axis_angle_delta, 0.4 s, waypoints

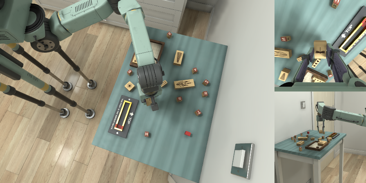R 669 -253 88, 0 0 -100, -97 -22 0, 36. Base. Camera 656 -459 832, -5 30 -95, 100 -1 -6

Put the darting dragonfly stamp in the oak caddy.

position: 1.0 10.7 0.3; rotation: 0.01 0.02 1.00 26.8; gripper: 2.8
base: -0.1 0.0 0.0
